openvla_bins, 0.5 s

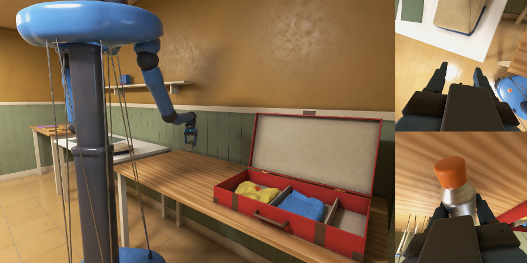R -55 102 1569, -3 98 -19, 99 1 -11, 59. L -783 -64 1597, -12 75 66, 77 49 -42, 60. Base. Camera 1308, 0 -99 -16

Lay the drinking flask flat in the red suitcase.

128 128 128 128 128 128 102 128 128 128 128 128 128 162 88 91 85
